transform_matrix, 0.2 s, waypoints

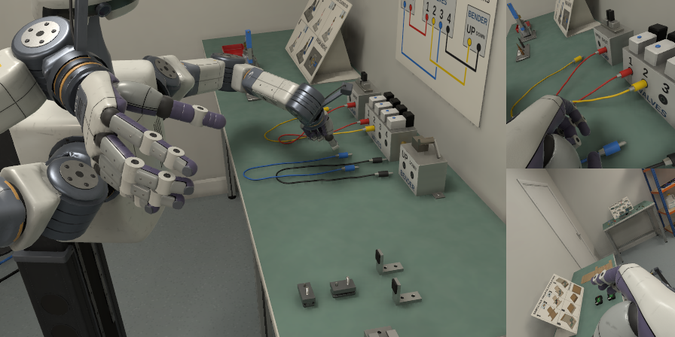R 344 -429 503, 94 -6 -35, -4 -100 7, 96, tips 15 -12 123, 21 106 124, 4 106 125, -13 107 122, -28 104 102. L 464 430 47, 39 9 -92, 23 -97 0, 12, tips 18 -28 106, 17 -66 108, 7 -43 74, -10 -40 66, -21 -39 59. Base. Camera 467 -868 734, -15 85 -50, 99 13 -7
right matrix: 0.350 -0.039 0.936 0.344 0.052 -0.997 -0.061 -0.429 0.935 0.070 -0.347 0.503; gripper: 0.096; thumb: 0.015 -0.012 0.123; index: 0.021 0.106 0.124; middle: 0.004 0.106 0.125; ring: -0.013 0.107 0.122; little: -0.028 0.104 0.102
left matrix: 0.892 0.226 0.391 0.464 0.207 -0.974 0.090 0.430 0.402 0.000 -0.916 0.047; gripper: 0.012; thumb: 0.018 -0.028 0.106; index: 0.017 -0.066 0.108; middle: 0.007 -0.043 0.074; ring: -0.010 -0.040 0.066; little: -0.021 -0.039 0.059
base: 0.000 0.000 0.000

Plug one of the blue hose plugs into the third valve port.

left matrix: 0.893 0.225 0.391 0.464 0.207 -0.974 0.088 0.421 0.400 0.003 -0.916 0.042; gripper: 0.011
